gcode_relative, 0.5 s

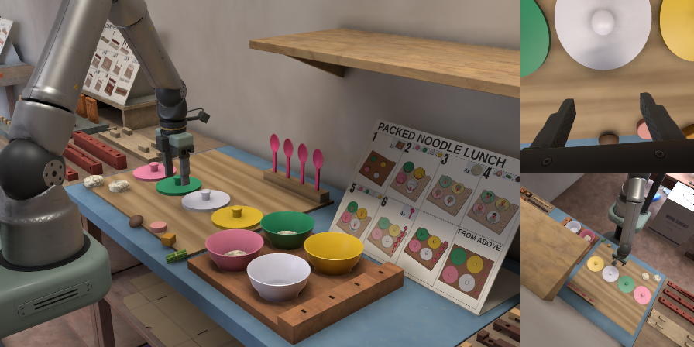R 454 220 106, 0 0 -100, 0 -100 0, 70. Base. Camera -239 -1023 650, 57 74 -36, 79 -62 -2

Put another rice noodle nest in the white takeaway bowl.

G91 G1 X-30.2 Y120.8 Z-5.3
